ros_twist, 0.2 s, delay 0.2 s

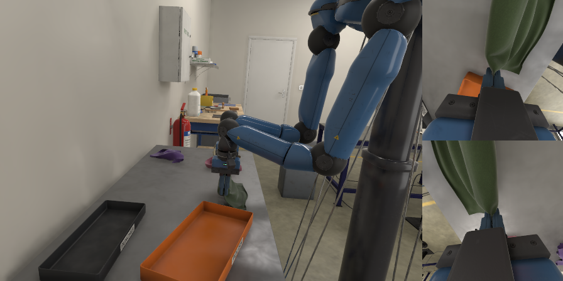R 420 -192 65, 0 0 -100, 100 -2 0, 7. L 425 14 65, 1 0 -100, -100 2 -1, 6. Base. Camera 442 892 469, 4 -97 -24, -100 -6 5

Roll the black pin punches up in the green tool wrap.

right_twist: {linear: {x: 0.045, y: 0.001, z: 0.076}, angular: {x: 0.00, y: 0.00, z: 0.00}}
right_gripper: {position: 0.005}
left_twist: {linear: {x: 0.044, y: -0.004, z: 0.078}, angular: {x: 0.00, y: 0.00, z: 0.00}}
left_gripper: {position: 0.002}
cmd_vel: {linear: {x: 0.000, y: 0.000}, angular: {z: 0.00}}
